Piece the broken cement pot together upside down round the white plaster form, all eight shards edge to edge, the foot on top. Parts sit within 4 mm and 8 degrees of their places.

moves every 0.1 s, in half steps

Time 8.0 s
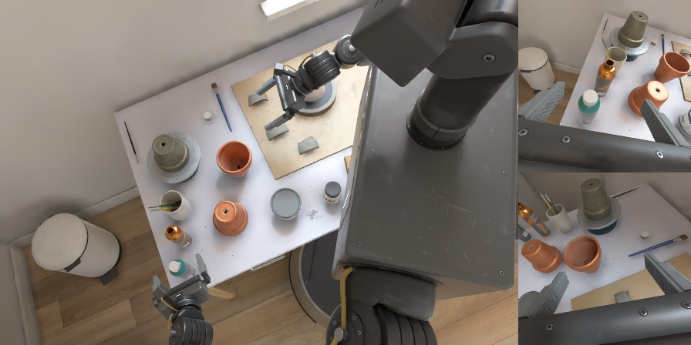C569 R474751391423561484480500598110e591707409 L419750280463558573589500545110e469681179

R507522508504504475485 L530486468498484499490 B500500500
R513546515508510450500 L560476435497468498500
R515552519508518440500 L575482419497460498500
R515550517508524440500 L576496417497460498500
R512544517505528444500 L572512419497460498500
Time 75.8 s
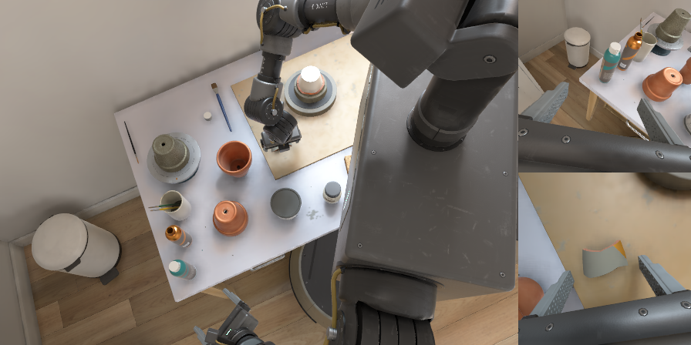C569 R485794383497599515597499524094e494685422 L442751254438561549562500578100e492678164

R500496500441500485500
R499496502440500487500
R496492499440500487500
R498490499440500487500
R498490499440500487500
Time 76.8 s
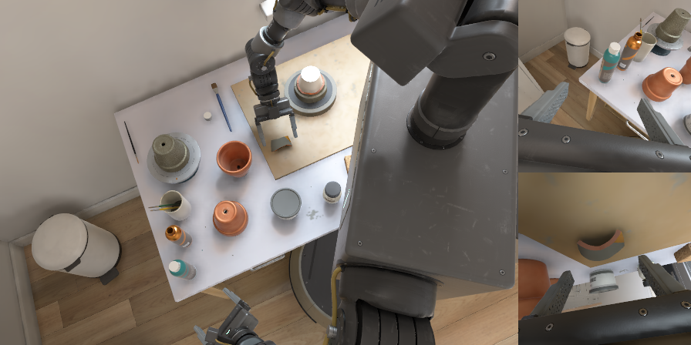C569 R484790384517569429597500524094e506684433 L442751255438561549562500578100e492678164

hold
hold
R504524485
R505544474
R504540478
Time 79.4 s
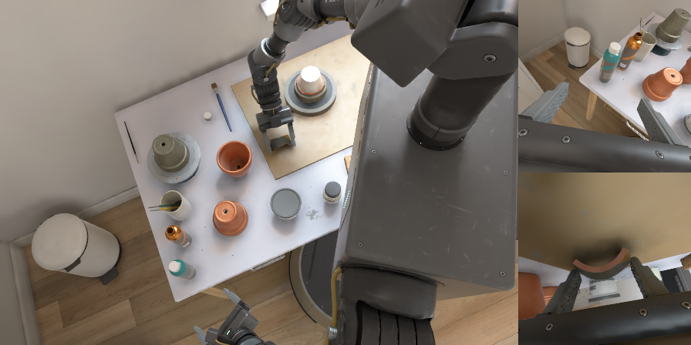C569 R485795381517569430597499523071e505690428 L442751255438561549562500578100e492678164

R504424521508512483500
R513420535513522470500
R515420547518528461500
R515426552520532455500
R514436554521534456500
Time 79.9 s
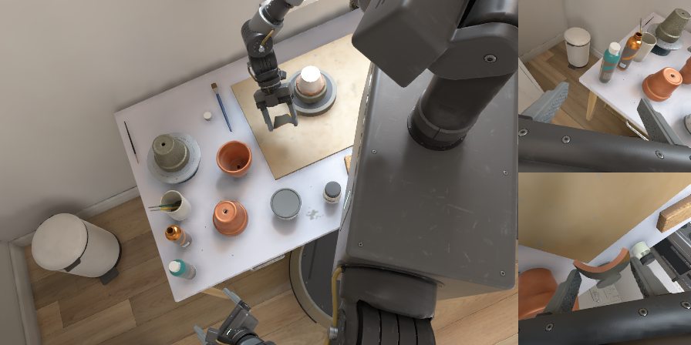C569 R488775391523573436595468498071e510674443 L442751255438561549562500578100e492679164

R514444554521536456500
R514456554523536457500
R514464554526536457500
R513470553526536459500
R510474553526538459500
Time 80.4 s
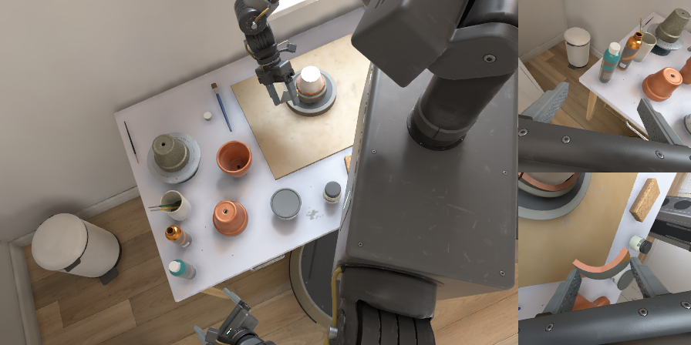C569 R492765404530576442573443463071e513665448 L442751255438561549562500578100e492679164

R510478553526538462500
R509480550526538462500
R509482550528538464500e493482502
R508484552530540465500
R508488552528540466500
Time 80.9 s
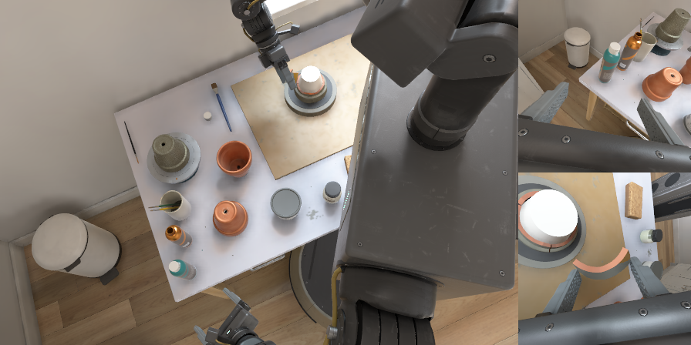C569 R494760419537578450527440425071e512661450 L442751255438561549562500578100e492679164

R508492549530540468500e487490497
R508496549530540468500e479486494
R505498549532542469500e479484494
R505504546532542472500e479494494
R505508546532542472500e479500489
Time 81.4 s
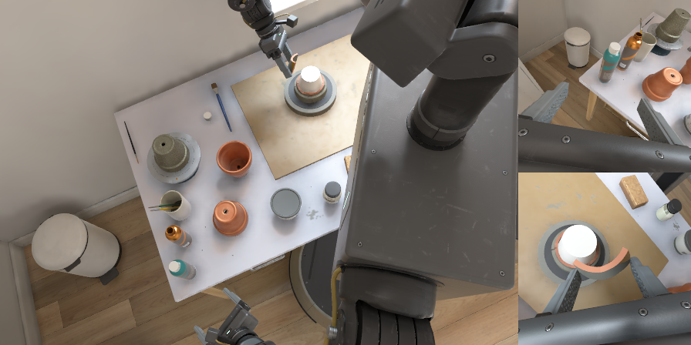C569 R496759432542580457480462410071e508658448 L442751255438561549562500578100e492679164

R505514546532542472500e473510482
R503524545534542473500e471524475
R503548542531538476500e466548459
R506570535527536478500
R509578517518524486500
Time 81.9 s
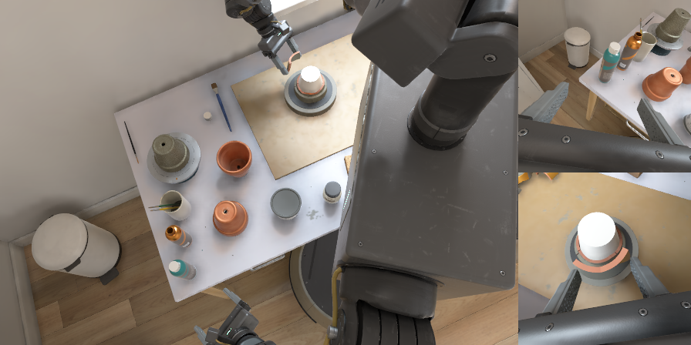C569 R497769442546580462446491416071e499669439 L442751255438561549562500578100e492679164

R517574501512512494500
R528556486
R532532482
R520512487500500500500
R509504495
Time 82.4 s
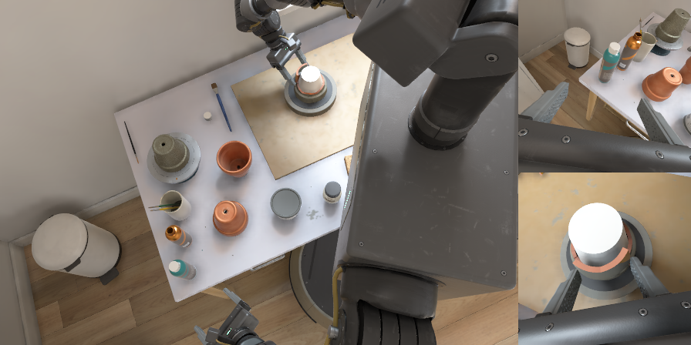C569 R503781439546581464441497419071e501678435 L442750255438561549562500578100e492678164

hold
hold
hold
R505502496
R509506495
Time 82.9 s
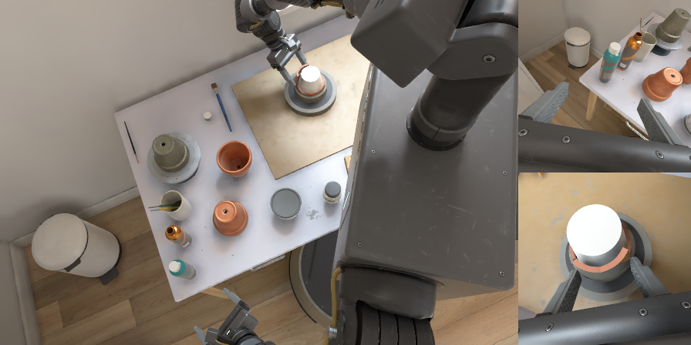C569 R503781439546581464441497419071e502678435 L442751255438561549562500578100e492679164

R510508493
R508506493
R504504495
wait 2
R503502500500500500512
hold
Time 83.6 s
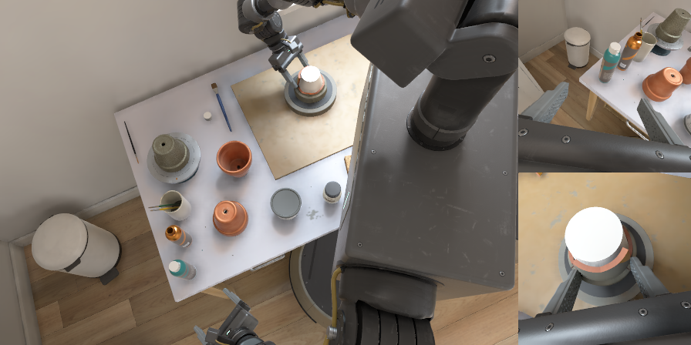C569 R504782438546581464441497419071e503678436 L442751255438561549562500578100e492679164

hold
hold
hold
hold
hold
hold
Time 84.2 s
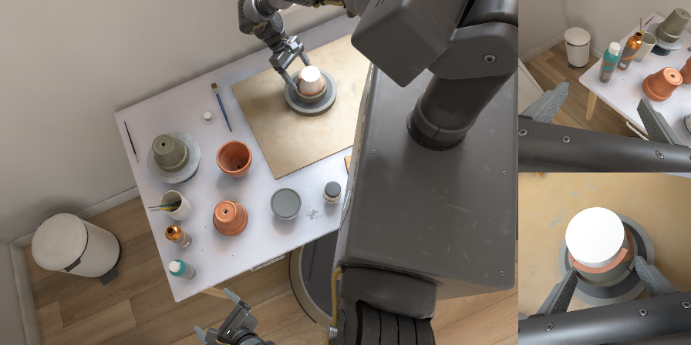C569 R505783438546581464441497419083e504679436 L442751255438561549562500578100e492679164

hold
hold
R498500503
R487498510
R477494517
R466488524
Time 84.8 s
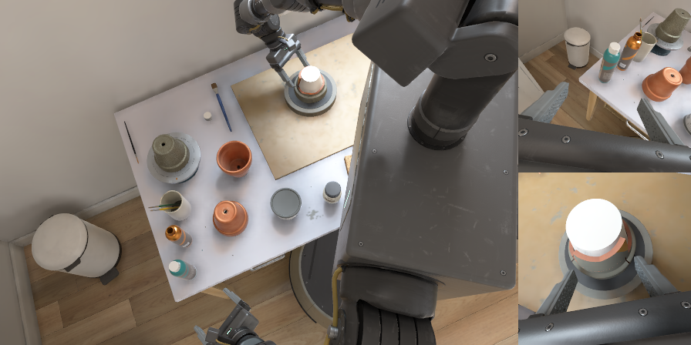C569 R501782440546581463441497419083e500680432 L442751255438561549562500578100e492679164

R461484528
R471488518
R490494507
hold
hold
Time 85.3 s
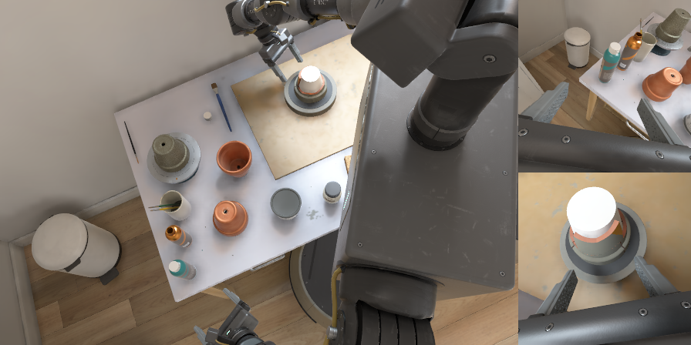C569 R497780444546581464441497419083e495683426 L442751255438561549562500578100e492679164

hold
R516466495494496501510e517448556
R530430488489490501500e543404601
R547418481480482507500
R573432470469474511500
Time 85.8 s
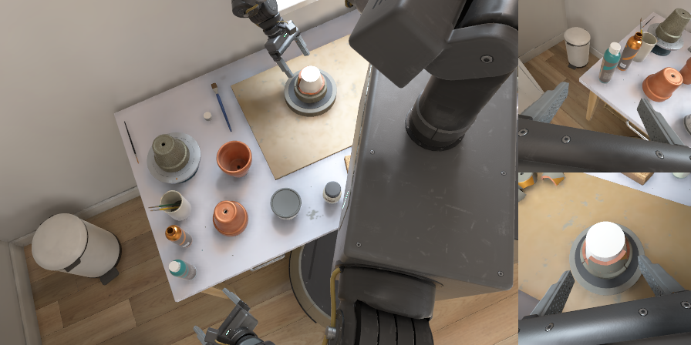C569 R504768441547578460449487415093e503668442 L442751255438561549562500578100e492679164

R595448462462470514500
R603462455459466517500
R605476452457466520500
R605484452456466524500
R607492453455466529500
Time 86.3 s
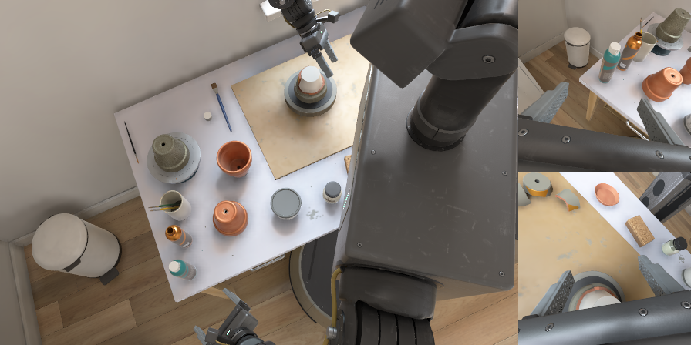C569 R530760429548570447482449416093e527659456 L442751255438561549562500578100e492679164

R607496456456466531500
R604500456456466534500
R598504457458466538500
R592506462460466540500
R587510466464468540500
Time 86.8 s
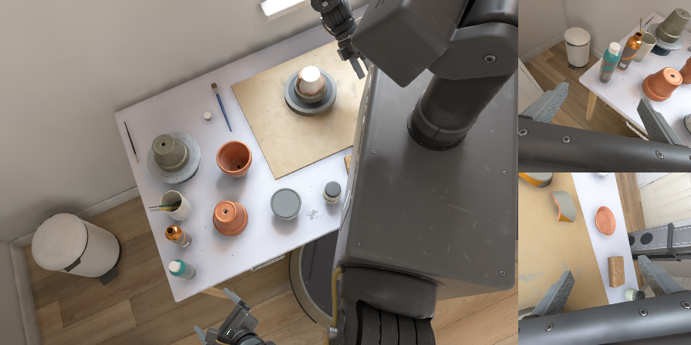C569 R556761418544563437527423442093e545657459 L442751255438561549562500578100e492679164

R579514473467468543500
R575516477469468547500
R569520482472468546500
R564522486473466548500
R557526491477466550500
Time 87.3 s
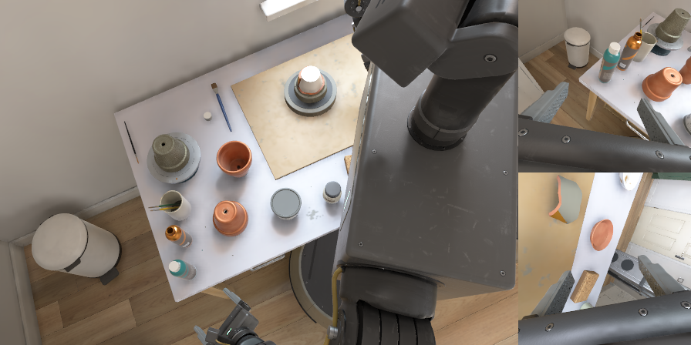C569 R575767413538563432571433478093e554658459 L442751255438561549562500578100e492679164

R552528497479464550500
R549534502482464549500
R542542507484462551500
R539550512486460547500
R532558514489460547500e512542484
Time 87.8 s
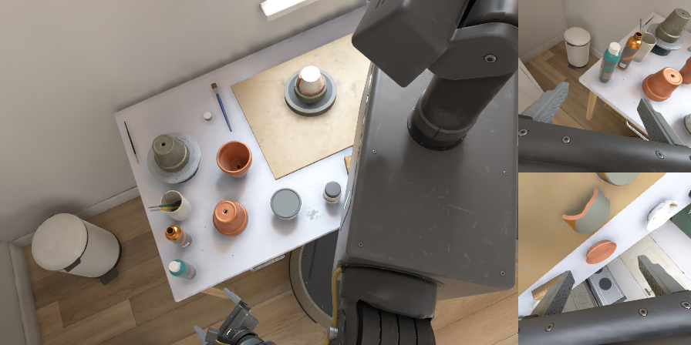C569 R586778415532567433594470515093e557664457 L442751255438561549562500578100e492679164

R529566518489460547500
R527568521491460548500
R518552516494468538500
R510524507
hold
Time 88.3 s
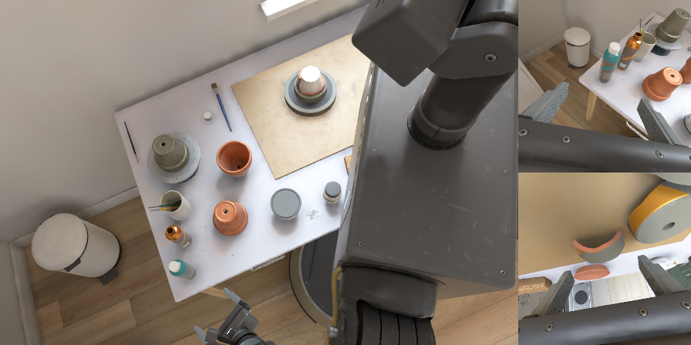C569 R591790418527572436592500540093e559674453 L442751255438561549562500578100e492679164

hold
hold
R504524485
R509546475498500499500
R510540477
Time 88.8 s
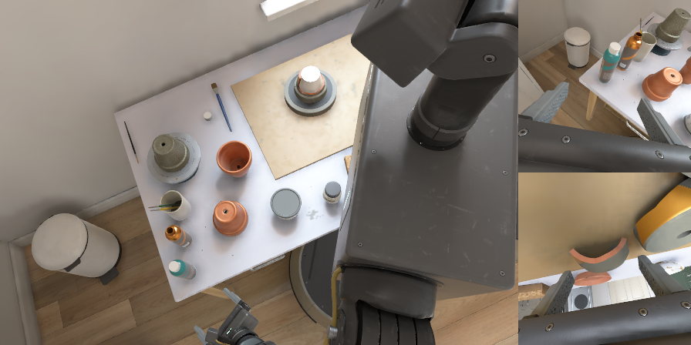C569 R592796415528571436592500540093e559679450 L442751255438561549562500578100e492679164

R503522492
R500514500
R500510500
hold
R500502500
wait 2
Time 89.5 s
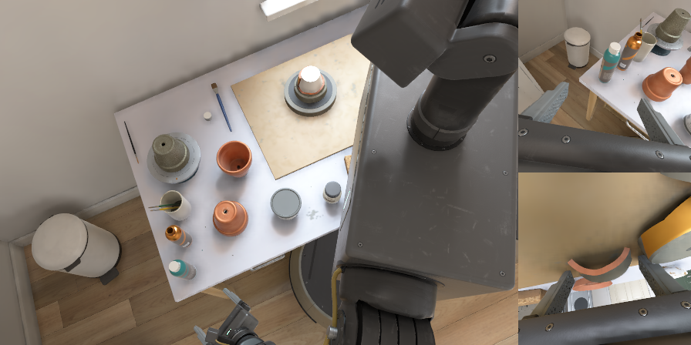C569 R592798414528572436592500540093e559683448 L442751255438561549562500578100e492679164

R500502500500500500460
R500502500500500500460
R500502500500500500460
R500502500500500500460
R500502500502500501490
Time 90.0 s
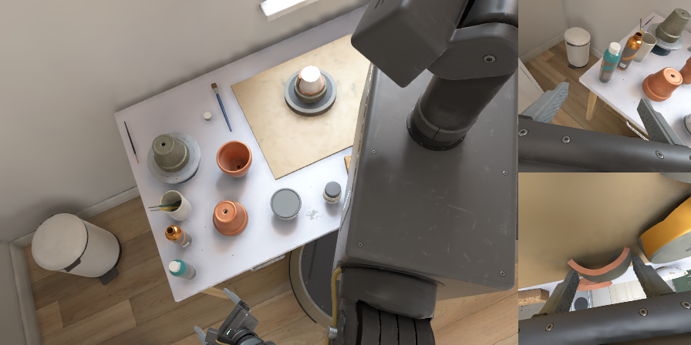C569 R592798414528571436592500539077e559683447 L442751255438561549562500578100e492679164

R500502500502500501490
R500502500500500500490
hold
hold
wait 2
R498472496502500501500
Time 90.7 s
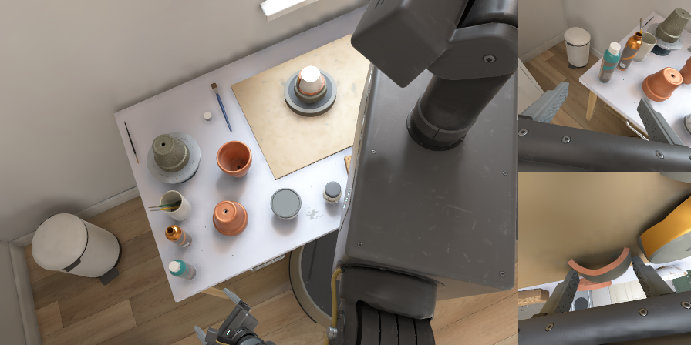C569 R592798414528571436592500539077e559683447 L442751255438561549562500578100e492679164

R492442491504500501500
R478428473510504503500
R461430450515510507500
R444436435521514509500
R432446430525514509500
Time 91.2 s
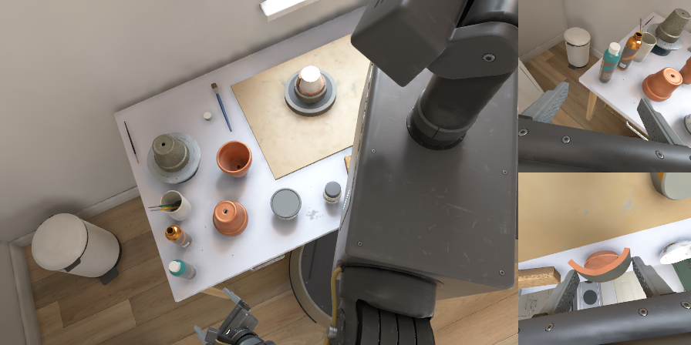C569 R585782405521580444594499534077e563664457 L442751255438561549562500578100e492679164

R423458433530514510500
R415468437531516512500
R406476445533518510500
R400482453534518508500
R394486464537518508500e451544488
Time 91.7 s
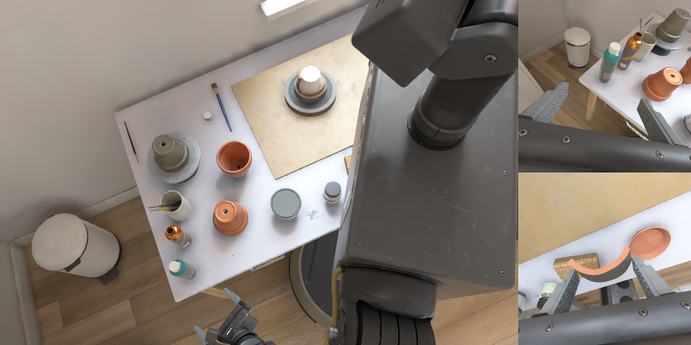C569 R565774391508593464598500522077e562662457 L442751255438561549562500578100e492679164

R394492474538518506500
R396496488538518504500
R400498499536518502500
R409502511534516501500
R419504521534514501500
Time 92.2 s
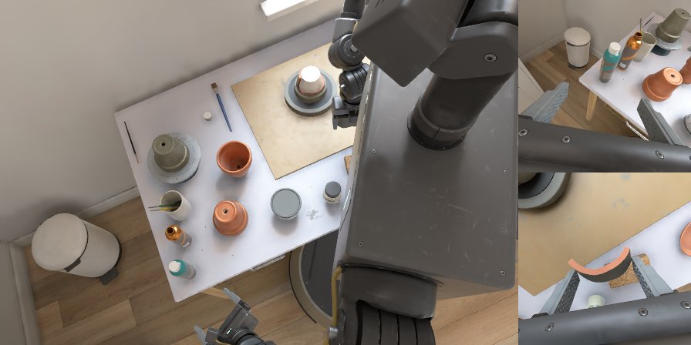C569 R536772387500600497600500504077e538676451 L442751255438561549562500578100e492678164

R421506530536514500500e324542423
R418510548541518496500e318528405
R413512567548520494500e320504392
R419512586553522493500e342484394
R428514604556524493500e384484411
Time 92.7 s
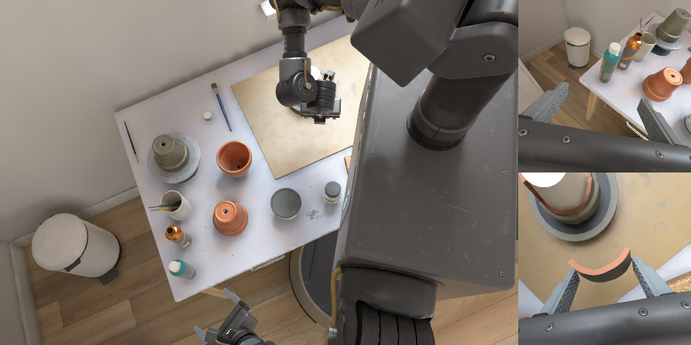C569 R514775399504595532599500487077e496680429 L442751255438561549562500578100e492678164

R452518605549524492500e442496448
R477522599537520491500
R497522583522512494500
R507522563507504498500
R508514539
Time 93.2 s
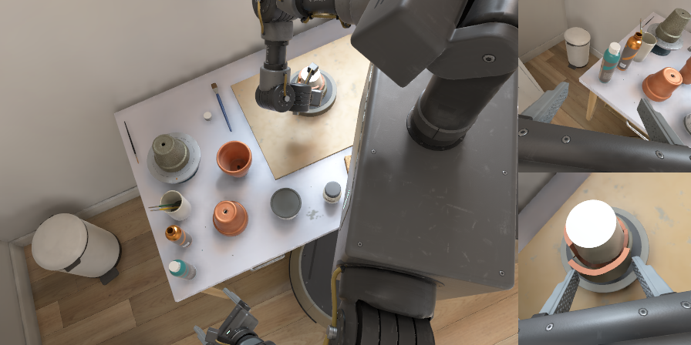C569 R508780422515582555596500474077e492679425 L442751255438561549562500578100e492679164

R505506516497500500500
hold
hold
hold
R502504504
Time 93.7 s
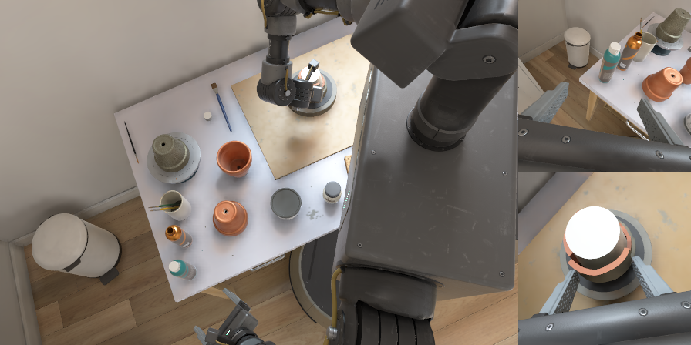C569 R508781424515583554597500474077e494678428 L442751255438561549562500578100e492679164

R504508508
R504508508
R501506506
R500504503
hold
